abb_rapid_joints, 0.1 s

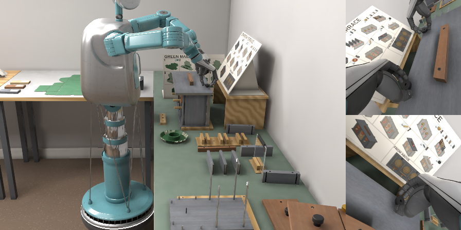R joints 110 31 -114 111 57 -71 96, 514 -123 229, 0 0 -100, 99 -12 0, 28, tips 15 25 125, 24 68 125, 6 68 125. L joints 108 42 -113 107 74 -42 37, 511 123 227, 0 1 -100, -79 61 1, 28, tips 15 -25 124, 24 -68 126, 7 -69 125. Torso joints 373. Base. Camera 238 -2033 788, 5 93 -36, 100 -4 2
T_ROB_R: MoveAbsJ [109.5,31.1,-113.7,110.5,57.4,-70.6,95.9], vmax, fine, tool0;
T_ROB_R: g_MoveTo 28.4;
T_ROB_R: Set_thumb [14.9,24.7,124.5];
T_ROB_R: Set_index [23.8,68.4,125.2];
T_ROB_R: Set_middle [6.0,68.0,125.3];
T_ROB_L: MoveAbsJ [108.0,41.5,-113.0,106.7,73.7,-42.3,37.0], vmax, fine, tool0;
T_ROB_L: g_MoveTo 28.4;
T_ROB_L: Set_thumb [14.9,-25.1,124.1];
T_ROB_L: Set_index [23.8,-68.0,125.6];
T_ROB_L: Set_middle [6.9,-68.9,125.3];
Set_torso [372.8];
Set_base [0.0,0.0,0.0];

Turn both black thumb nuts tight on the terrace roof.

T_ROB_R: MoveAbsJ [109.6,36.5,-115.2,110.9,58.0,-56.3,75.5], vmax, fine, tool0;
T_ROB_R: g_MoveTo 27.6;
T_ROB_R: Set_thumb [14.9,25.8,124.5];
T_ROB_R: Set_index [23.5,68.7,125.2];
T_ROB_R: Set_middle [6.0,68.5,125.3];
T_ROB_L: MoveAbsJ [107.1,38.6,-112.1,110.7,58.7,-54.6,68.3], vmax, fine, tool0;
T_ROB_L: g_MoveTo 28.3;
T_ROB_L: Set_thumb [14.8,-25.2,124.1];
T_ROB_L: Set_index [23.7,-68.1,125.6];
T_ROB_L: Set_middle [6.9,-69.2,125.3];
Set_torso [376.5];
Set_base [0.0,-0.1,0.0];
